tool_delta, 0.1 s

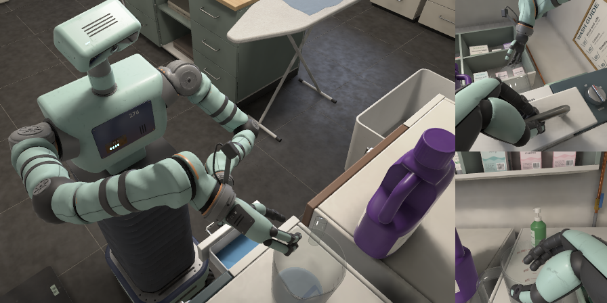R 100 561 319, 72 64 27, 44 -11 -89, 31, tips 13 18 104, 18 61 105, 4 61 105. L -16 820 480, -3 36 -93, -31 88 35, 0, tips 13 -34 103, 17 -39 104, 5 -36 101. Camera 1954, 0 75 66, 100 0 0

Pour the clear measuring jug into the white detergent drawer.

R522495475500500500508t500495500i500505500m500505500 L480481522495500497500t505467479i498520488m499503498
